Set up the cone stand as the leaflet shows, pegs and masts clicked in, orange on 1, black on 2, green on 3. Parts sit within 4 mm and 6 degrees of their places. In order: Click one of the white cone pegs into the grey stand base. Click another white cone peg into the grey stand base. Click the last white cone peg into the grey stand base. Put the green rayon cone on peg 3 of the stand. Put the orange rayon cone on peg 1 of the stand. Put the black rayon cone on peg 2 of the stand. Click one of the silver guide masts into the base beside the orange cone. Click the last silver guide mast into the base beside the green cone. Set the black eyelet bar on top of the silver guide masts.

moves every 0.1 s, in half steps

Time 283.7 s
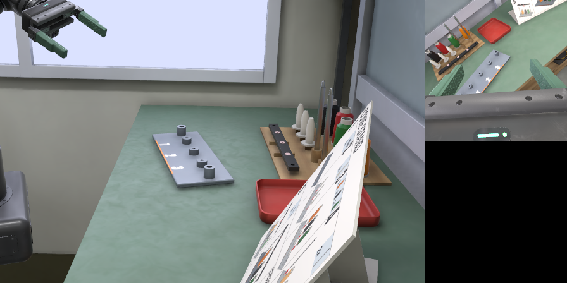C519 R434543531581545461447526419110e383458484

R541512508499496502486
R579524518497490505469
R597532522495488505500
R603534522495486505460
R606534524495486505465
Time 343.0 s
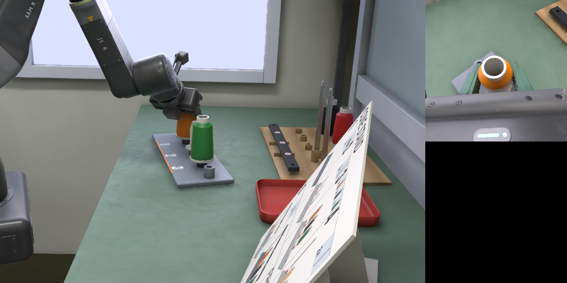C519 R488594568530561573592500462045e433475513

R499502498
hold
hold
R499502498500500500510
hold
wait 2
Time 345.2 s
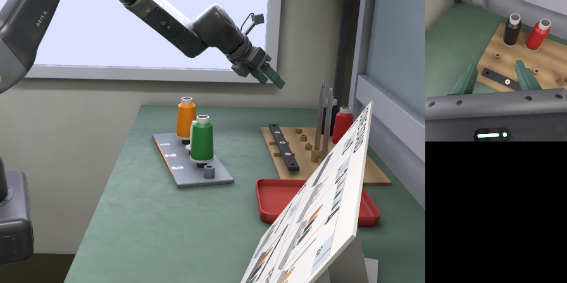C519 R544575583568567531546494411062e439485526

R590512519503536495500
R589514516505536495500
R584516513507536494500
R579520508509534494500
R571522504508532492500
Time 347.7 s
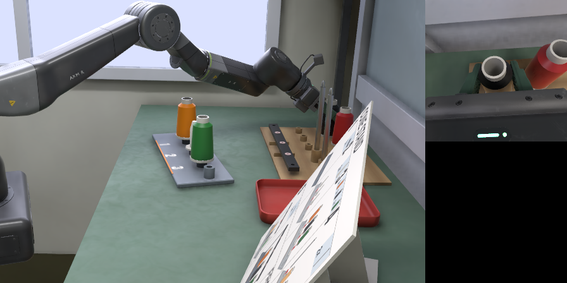C519 R588599589580560502503500400046e466534544

R497500497500500500490
R498500499500500500490
hold
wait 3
R499484498
R493468498
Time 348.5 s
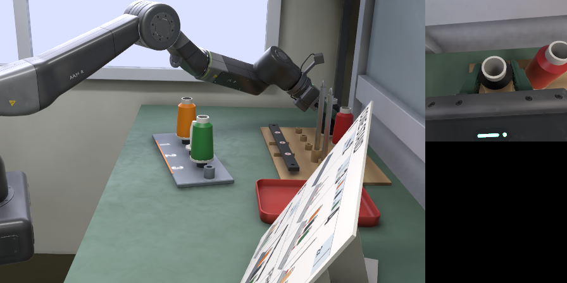C519 R588597588580561502503500400045e466534544

R465452493
R434446486500498500500
R413448476
R404458468500498500500
R402466460500496500500
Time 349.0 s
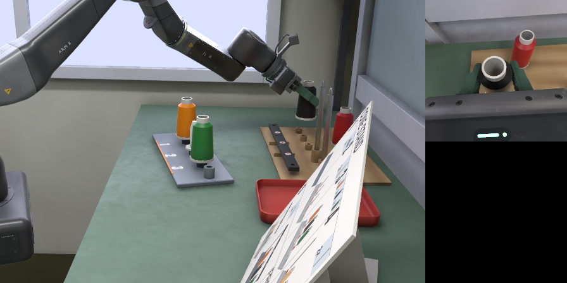C519 R568585583580560504505500400045e456508538

R401470456
R402476452501496502500
R402480452
R403482447501498502500
R405484447500496500500
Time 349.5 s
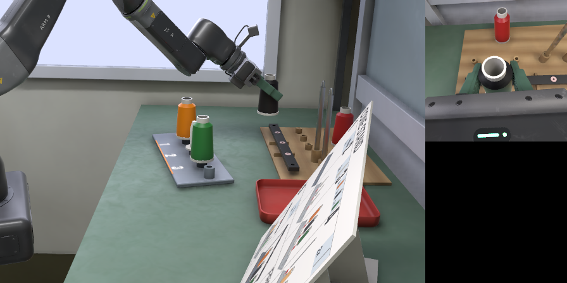C519 R541579570580560506508500400045e441486526

R405486445
R405486445501498502500
R406488444501496502500
R406490442
R406492442500498500500
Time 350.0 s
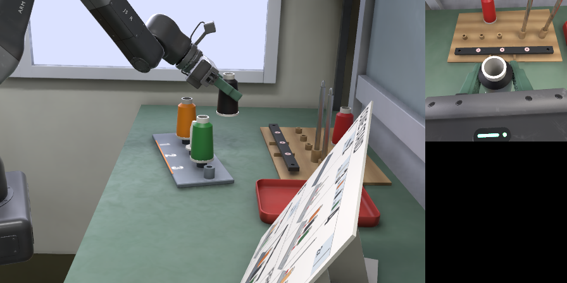C519 R514576555579560509511500401045e426472512

R408492442500498500500
R417492446500498500500
R430494455500498500500
R460498473
R487500491
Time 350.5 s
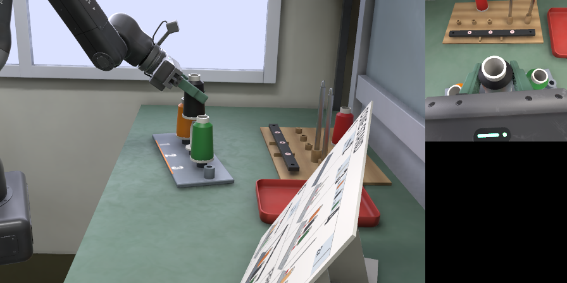C519 R497574544579560511513500401045e414464502

hold
hold
hold
hold
R500504500
R500510500500498500500
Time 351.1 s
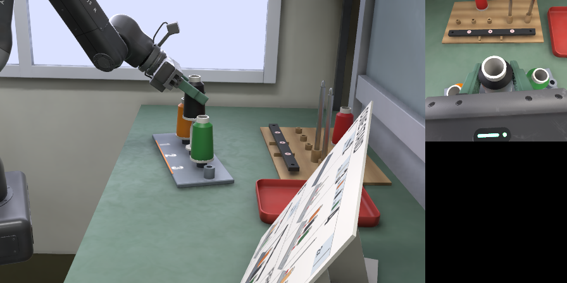C519 R497576544579560510513500401045e414465503

R499520498
R499532498
R500544500
R498552501
R498550499
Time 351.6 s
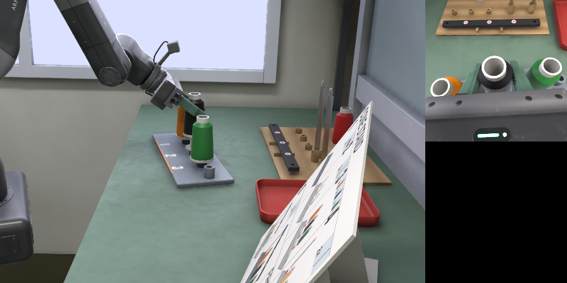C519 R497587545579560511514500401045e424469507

R498542499
R499534498
R499526498
R498512499
hold
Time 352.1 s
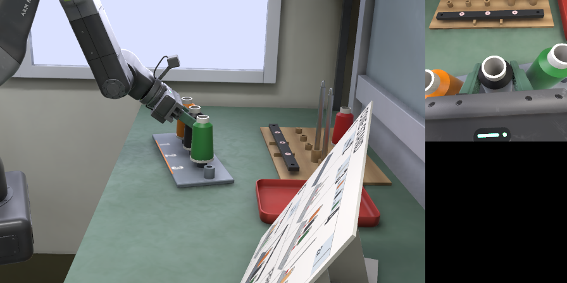C519 R497593544579560511514500401045e431473511

hold
R498504499501500502510
hold
hold
hold
R500494500
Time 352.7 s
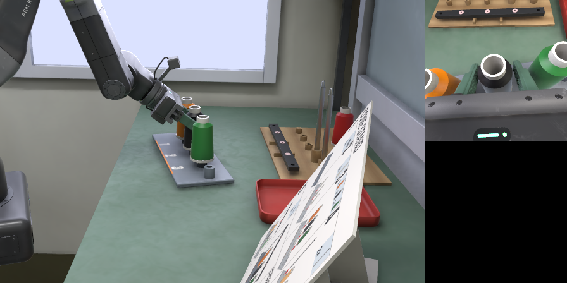C519 R497594544579560511514501401055e432474511

R506478498500502500500
R516460498500504500500
R534450495500506500500
R552448492501508502490
R568452492499508502500
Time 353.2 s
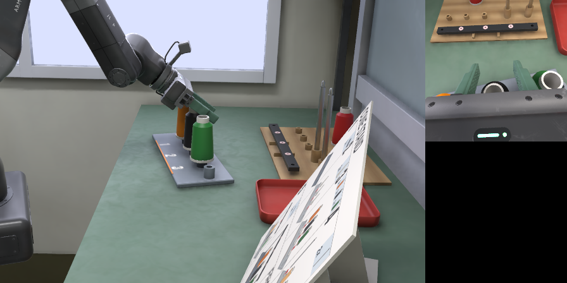C519 R505584543579561508509501400055e426470507

R581456493498508501477
R587462491500510500500
R589466491500510500500
R591468490500510500500
R591472490500510500500
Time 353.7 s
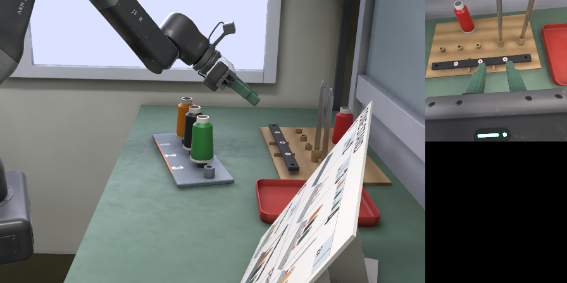C519 R529574541578562501501500400032e430472507

R591474490500508500500
R591476490500508500500
R583480492498510501500
R567484495498508501500
R536488497500504500500
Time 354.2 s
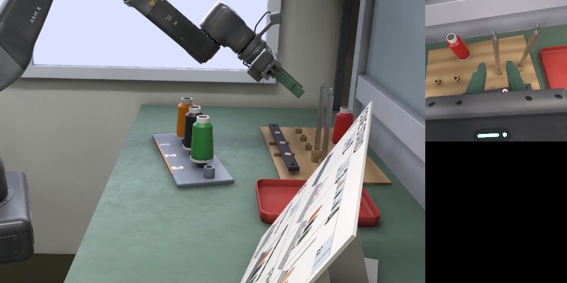C519 R553569540577563495493500400032e440479512

R509494495
hold
hold
R520524497
R542550495
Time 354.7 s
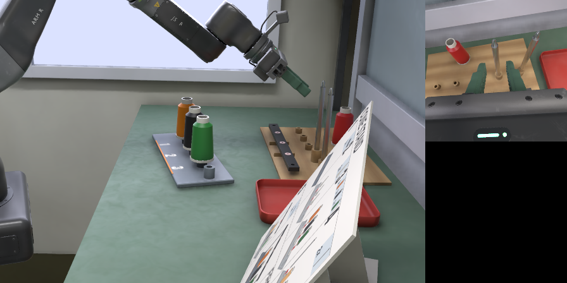C519 R556570539577563494492500400032e443481512

R554560494
R552552494
R538536496
R524522498
R512508497
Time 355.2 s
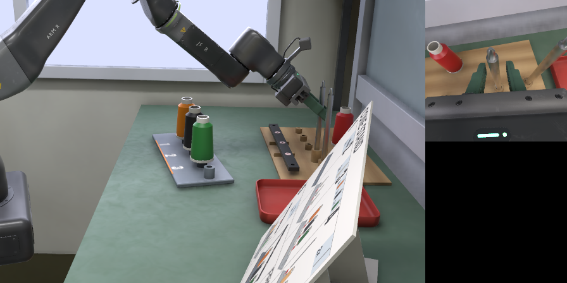C519 R568583538577563494492500400032e455492514

hold
hold
R498498501499500498467
hold
hold
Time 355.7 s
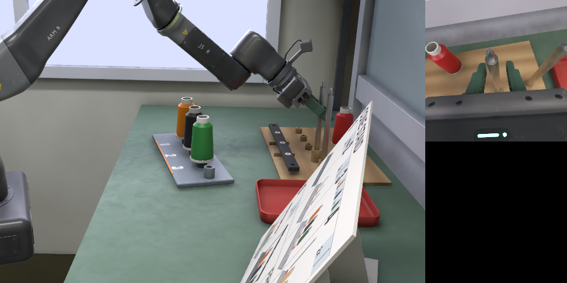C519 R569583538578563494492500400032e456492514

hold
hold
hold
hold
hold
R498480499
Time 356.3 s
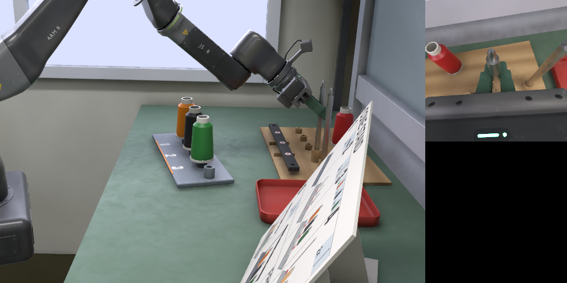C519 R569583538578563494492500400011e456492514

R498462499
R498448499
R492446500
R462452506500496500500
R427460515500492500500
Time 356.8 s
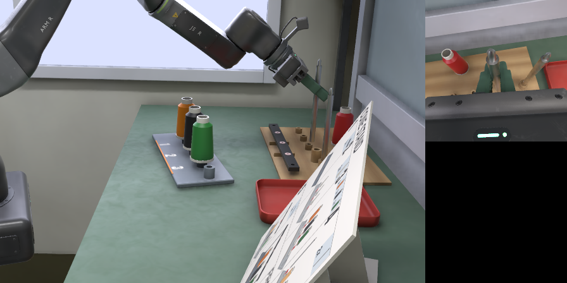C519 R564570539578562496495500400011e448486513

R408466527500488500500
R402476536501486502500
R401484549501486502500
R403490557500486500500
R407496562500486500500
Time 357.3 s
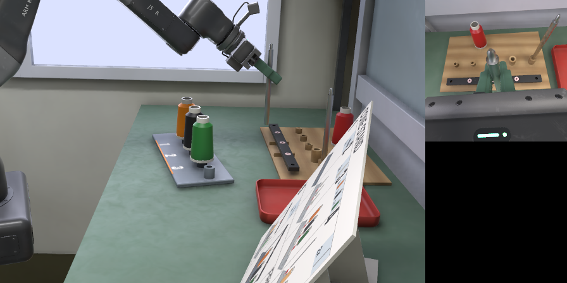C519 R537565552578562506508500400011e431474511

R410500565501484502500
R411502569501484502500
R411506571500486500500
R411510569500486500500
R409512564501484502500
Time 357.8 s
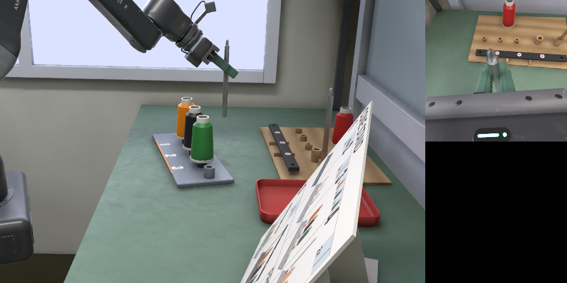C519 R513566571576563516521500402011e420470515

R405516554501484502500
R404522542500486500500
R409526524500486500500
R421526507501488502500
R454518498
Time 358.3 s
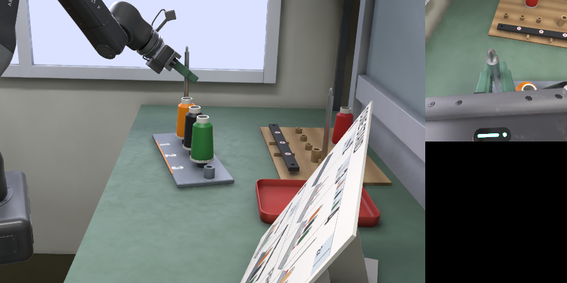C519 R489573579573563525533500406011e412467516

hold
hold
hold
R499498498502498499500
hold
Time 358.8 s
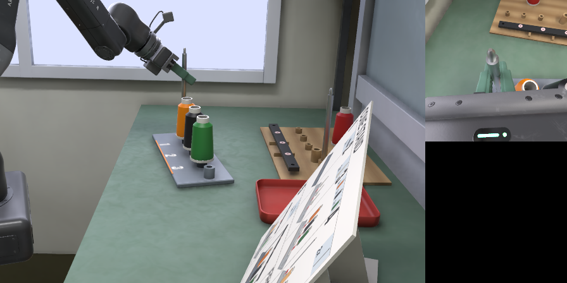C519 R489573579573563526534500406011e412467516

R496500499
R488504503499500498500
R489510505501500496500
R494518502
R499526498
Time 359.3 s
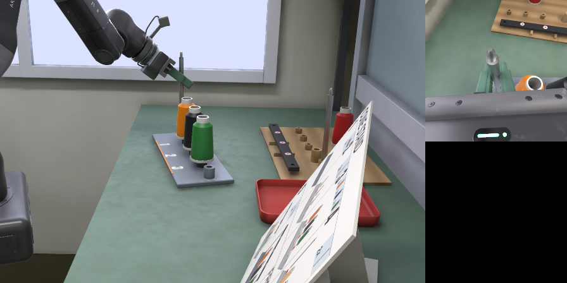C519 R487577580574562527534500406011e413468517

R499532498
R499532498
R499530498
R499520498
R498518499
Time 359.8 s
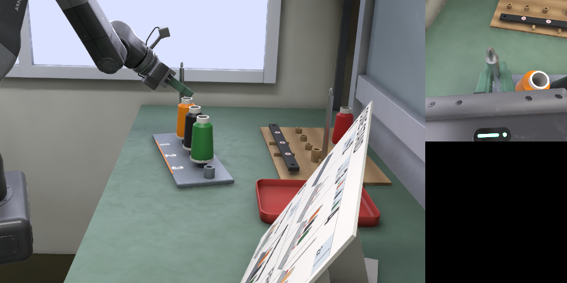C519 R488582580574561527534500406011e418471521

hold
hold
R498512499
R498500499
R498492499
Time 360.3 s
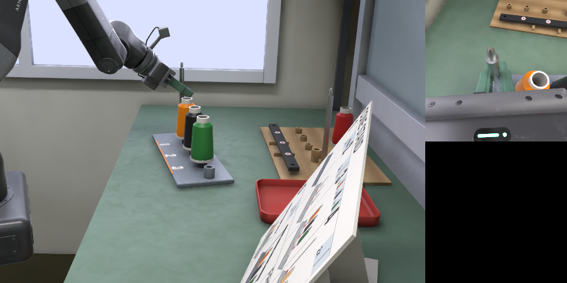C519 R488582580574561527534500406011e417471521

hold
hold
R498492499500500500515
hold
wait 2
R497492497
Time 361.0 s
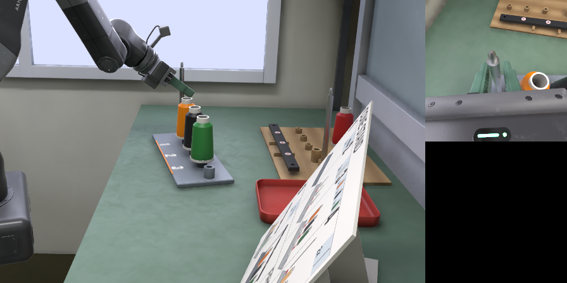C519 R488581580574561527534500406026e417471520

hold
R497496497
R488480493
R474458488
R463436479
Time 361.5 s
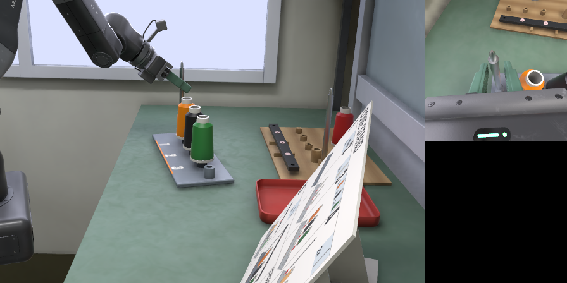C519 R485577579574562527534500406026e412468517

R457422472500500500505
R459414461
R464414452500504500506
R481424437500508500500
R501442425500512500500
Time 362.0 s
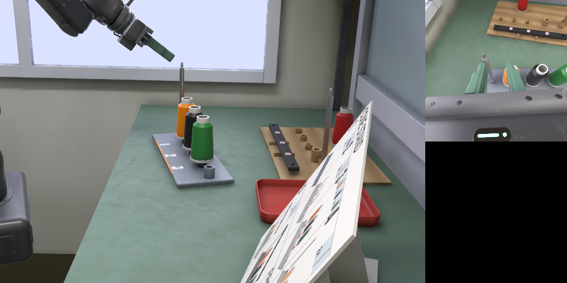C519 R475554567575562525532500405032e393459496

R527468414498516501500
R549492410498516501500
R567508416500516500500
R576518422500516500500
R583520430500516500500
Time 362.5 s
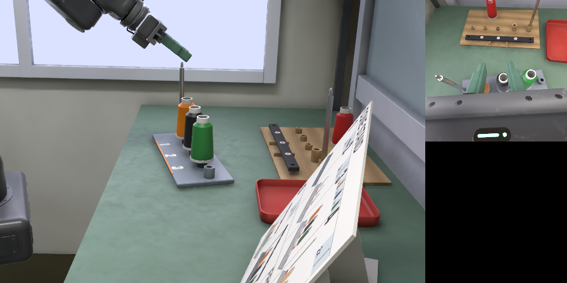C519 R489552544577562514518500402032e392459490

R589518439500518500500
R596518449500516500500
R599518459498516501500
R603518466498516501500
R603516475499516498500
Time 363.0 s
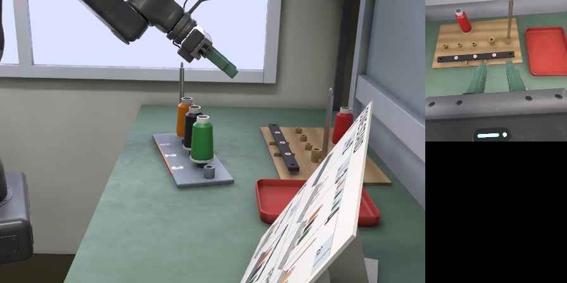C519 R516558531577563502503500400032e410462497

R604518478499516498500
R604520480500516500500
R603522481500516500500
R599526482499516498500
R590528482499514498500
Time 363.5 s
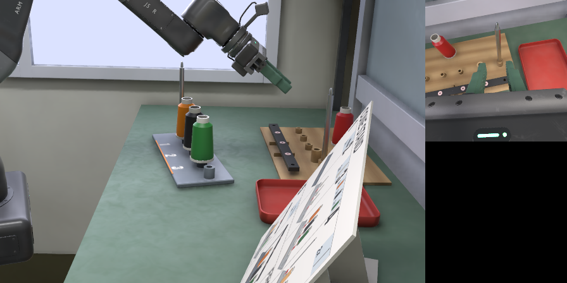C519 R545564525577563490487500401032e432472504

R574528484500512500500
R542516493
hold
R498496501
hold
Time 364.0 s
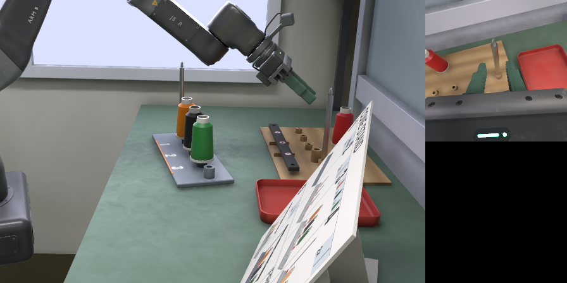C519 R555568522576563486482500402032e441478506

R502504499
R520524497499500498500
R540544494
R551556490
R551552490
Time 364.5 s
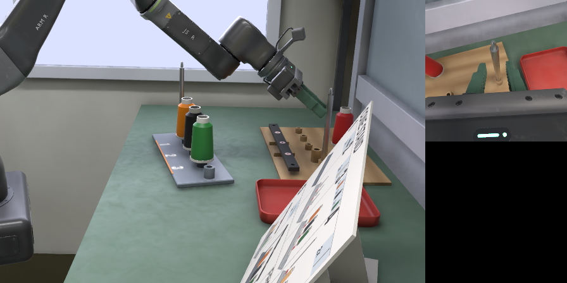C519 R563577521576563486482499402032e450485507

R539538492
R523522494
R509508495
hold
hold
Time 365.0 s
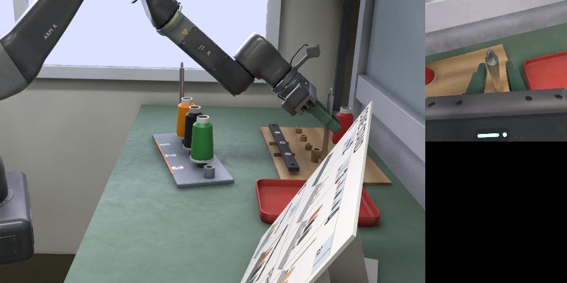C519 R569583520577563486482500402032e456490507

R498498501502500499468
hold
R500498500
hold
hold
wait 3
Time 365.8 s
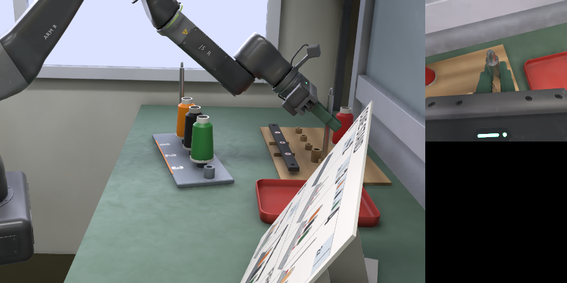C519 R570583520577563486482500402011e456490507

R498482499
R498462499
R496448501
R492446500
R463452502
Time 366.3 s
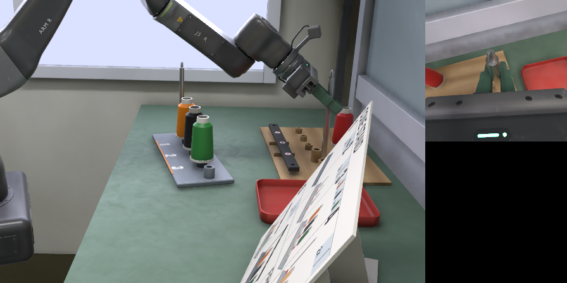C519 R568572520577563487482501402011e452486507

R431466504
R407476500
R398486492
R396494484
R397502480
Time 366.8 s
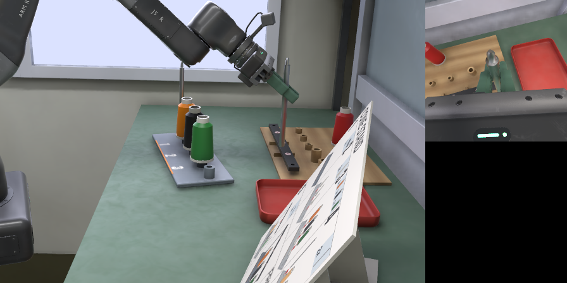C519 R542568518577562486482500402011e435473502

R398508475
R399512471
R401516469
R402518466
R411518468
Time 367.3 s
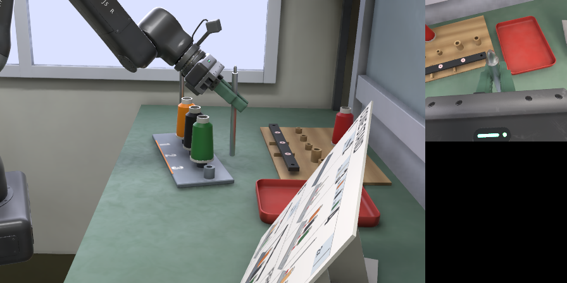C519 R515571511577562486482500402011e420465495

R426516472
R459510484
R486504495
hold
hold
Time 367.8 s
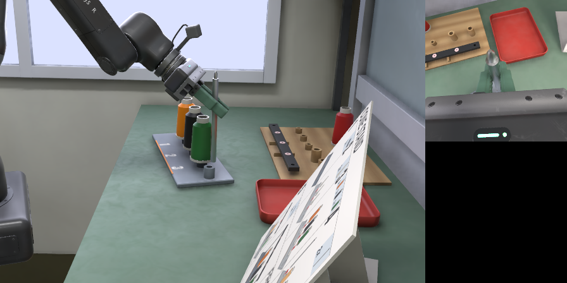C519 R508573508577563486482500402011e415463492

R490504501
R484508502
R488514501
R496520501
R500528500
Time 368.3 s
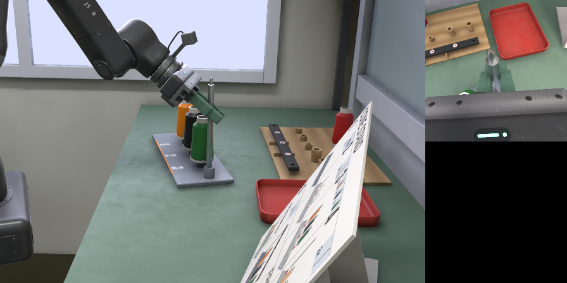C519 R506577508577563486482500402011e417464493

R500534500
R498532499
R498526499
R498518501500500500500
R498518501
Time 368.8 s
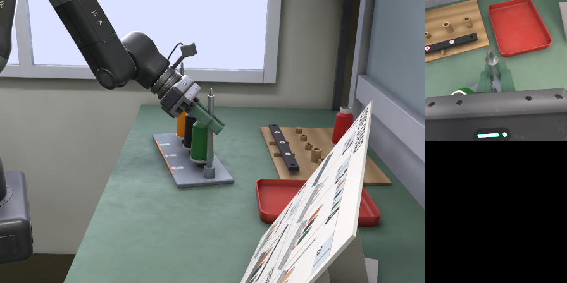C519 R506582508577562486482500402011e423466494

R498520501
R498518501
R498506501
R498496499
R498492499
hold
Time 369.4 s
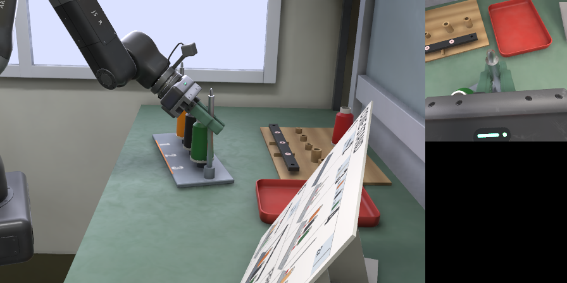C519 R506582508577562486482500402011e422466494

hold
R498492499500500500515
hold
hold
hold
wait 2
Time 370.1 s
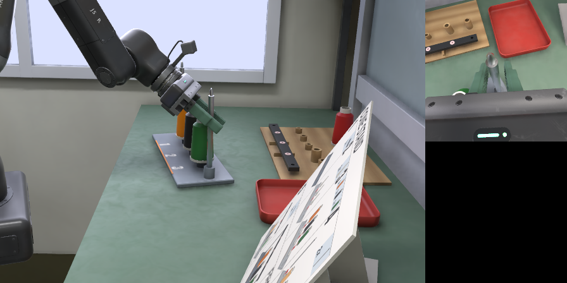C519 R506581508577562486482500402026e422466494

R498498501
R501476502500494500500
R507452502500486500500
R523432500500482500500
R543422497498478501514
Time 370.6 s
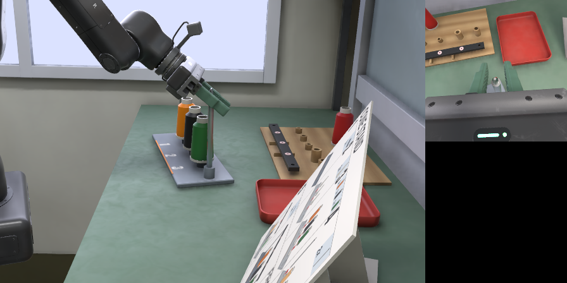C519 R510569508578562494493500400026e413462490

R564426498496474499500
R576436496494472500518
R566454499494476502500
R551466503496482501500
R543470507496484499500
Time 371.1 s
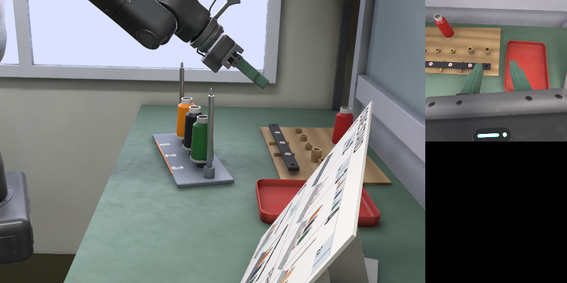C519 R527556508577563508515495401044e412462485

R543474505494484500500
R549468514492478500500
R559458526492470500500
R556456539491466498500
R546456548491464496500
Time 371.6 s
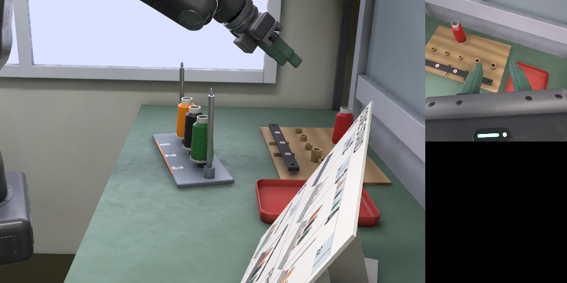C519 R542546515573564523540487409044e420464484

R533462555491464496500
R526472559491464498500
R520496559490464503500
R514520554489464507500
R507540548490466509500
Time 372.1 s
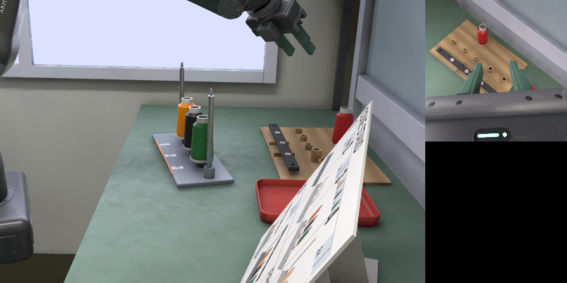C519 R549546530560569540569481430044e430469486

R503552541492466510500
R499558535493466512500
R496560530493466512500
R493562527493466512500
R492564525493466514500
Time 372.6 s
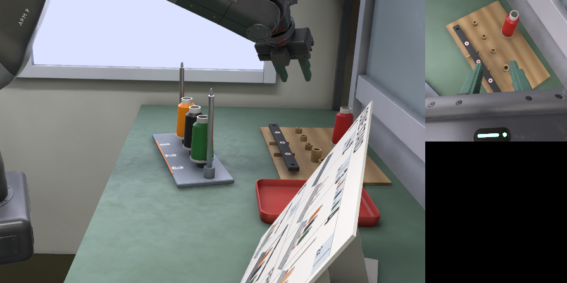C519 R548563539537578551589486457044e445477489

R494564524495466514500
R494564522497466513500
R491564521499464511500
R491564519499464511500
R490564517501466510500
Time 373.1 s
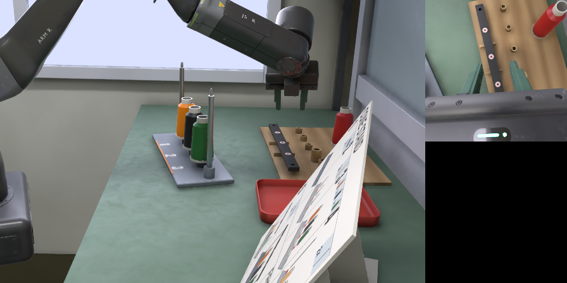C519 R547581545509582556599496490044e461491491

R492560515501468510500
R492538510502478506500
R495512503501492502500
hold
hold
